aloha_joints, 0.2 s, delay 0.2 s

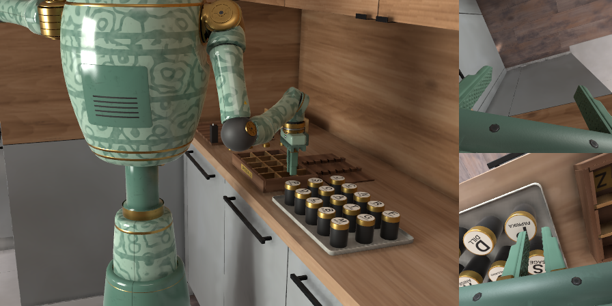R joints -34 10 37 128 72 -126 91, 125 -435 106, 0 -1 -100, 93 38 -1, 18. L joints 97 66 -94 102 130 -112 73, 421 367 366, 0 0 -100, 0 100 0, 110. Torso joints 585. Base. Camera -1529 -550 674, 94 18 -30, 19 -98 1
[1.699, 1.155, -1.640, 1.787, 2.261, -1.950, 1.268, 1.00, -0.602, 0.172, 0.643, 2.225, 1.253, -2.207, 1.584, 0.16, 0.585, 0.000, 0.000, 0.000]

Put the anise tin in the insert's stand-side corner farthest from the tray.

[1.700, 1.161, -1.640, 1.794, 2.262, -1.950, 1.269, 1.00, -0.605, 0.170, 0.645, 2.229, 1.252, -2.205, 1.581, 0.16, 0.585, -0.015, -0.002, -0.020]
